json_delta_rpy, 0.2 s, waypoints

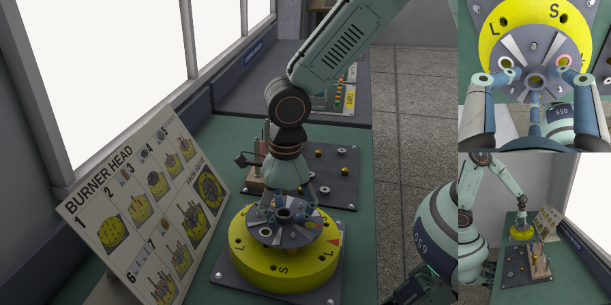R 402 -21 959, -1 1 -100, -83 -56 0, 50, tips 0 -33 146, 28 17 146, -29 17 146. Base. Camera 542 529 1448, -5 -86 -51, -99 9 -5

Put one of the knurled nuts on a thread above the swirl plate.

{"arm": {"position": {"x": 0.0, "y": 0.0, "z": 15.0}, "rotation": {"roll": -0.2, "pitch": -0.2, "yaw": 0.5}, "thumb": {"thumb_x": 0.0, "thumb_y": -0.3, "thumb_z": 0.0}, "index": {"index_x": 0.2, "index_y": -0.2, "index_z": -0.1}, "middle": {"middle_x": -0.2, "middle_y": -0.8, "middle_z": 0.0}}, "base": {"forward": 0.3, "left": -0.7, "turn_left": 0.0}}
